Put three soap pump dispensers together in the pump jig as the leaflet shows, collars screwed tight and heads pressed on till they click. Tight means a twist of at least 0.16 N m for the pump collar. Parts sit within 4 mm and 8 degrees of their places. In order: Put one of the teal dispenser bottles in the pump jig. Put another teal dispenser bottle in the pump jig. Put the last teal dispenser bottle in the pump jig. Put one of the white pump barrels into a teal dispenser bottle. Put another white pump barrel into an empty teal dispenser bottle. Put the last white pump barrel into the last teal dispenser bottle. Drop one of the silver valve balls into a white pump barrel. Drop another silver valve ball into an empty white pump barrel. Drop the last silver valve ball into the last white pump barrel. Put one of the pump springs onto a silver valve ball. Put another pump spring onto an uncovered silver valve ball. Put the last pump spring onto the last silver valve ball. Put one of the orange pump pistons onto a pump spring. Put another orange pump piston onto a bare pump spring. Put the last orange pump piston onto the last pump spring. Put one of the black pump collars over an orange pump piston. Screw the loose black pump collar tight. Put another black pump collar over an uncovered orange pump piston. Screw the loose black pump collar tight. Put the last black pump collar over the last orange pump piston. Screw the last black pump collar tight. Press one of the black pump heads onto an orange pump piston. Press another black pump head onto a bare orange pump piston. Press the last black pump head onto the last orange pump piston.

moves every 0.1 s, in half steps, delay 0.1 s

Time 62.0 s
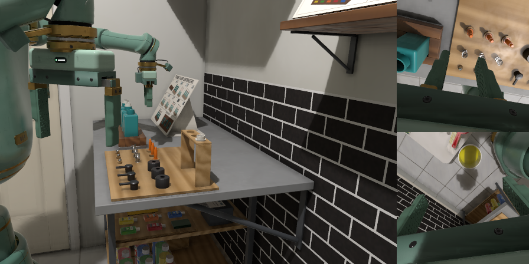C514 R456534364499600500404499529110e412507313 L458551541500600501531501405038e393487571

L557502407
L557502407
L556502409
L556504409e578496443
L557504407
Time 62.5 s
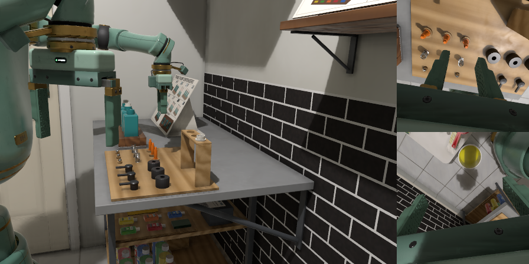C514 R456534364499600500404499529110e412507313 L475552514500600501531501405038e416487559

L557502407499500498500
L556504409
L557502407
L557502407
L556504409
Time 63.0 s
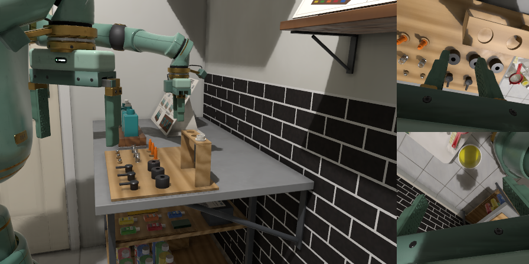C514 R456534364499600500404499529110e412507313 L489553491500600500531501405038e434488537

L557504407
L559504409
L549502423
L535502443
L522500467499500498500
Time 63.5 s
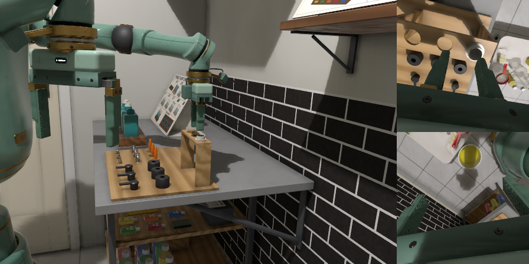C514 R456534364499600500404499529110e412507313 L503554468500600500531500405038e443491510

hold
hold
L500500503
hold
L500508500
